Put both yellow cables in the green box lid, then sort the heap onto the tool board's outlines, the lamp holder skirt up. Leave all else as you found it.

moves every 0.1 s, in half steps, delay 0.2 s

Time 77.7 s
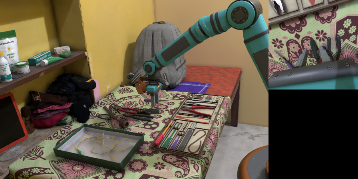C521 R516667614500600500454500411040

R502508499500502500494
R500522500
R500538500
R500546500498502501500
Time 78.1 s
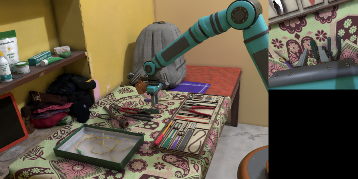C521 R516667614500600500454500411034

R502544499
R502536499
R502522499500500500497
hold
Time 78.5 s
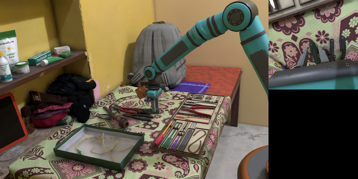C521 R516675615500600500453499412034

hold
hold
R502496499500500500494
hold
